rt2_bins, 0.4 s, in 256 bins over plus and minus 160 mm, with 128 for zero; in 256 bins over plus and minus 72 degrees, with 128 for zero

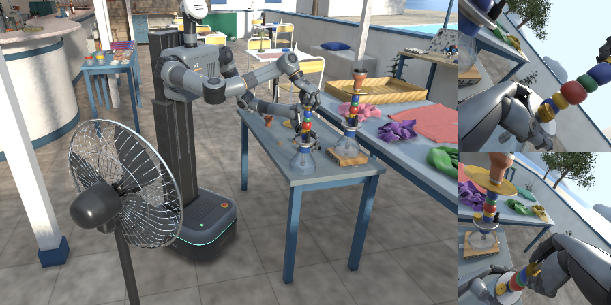R 655 72 1020, -1 7 -100, 100 -2 -1, 23, tips 14 26 123, 25 64 124, 6 65 123, -14 43 57. L 648 81 843, 6 -99 -9, -99 -7 11, 80, tips 20 -1 126, 29 -105 124, 6 -88 125, -17 -97 121. Base. Camera 1142 -1258 1492, -51 73 -45, 83 56 -1

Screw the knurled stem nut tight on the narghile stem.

0 128 128 128 128 128 139 182 124 112 132 129 137 130 128 137 131 128 127 129 128 128 128 128 128 128 83 128 128 128 128 128 128 128 128 128 128 128 128 128 128 128
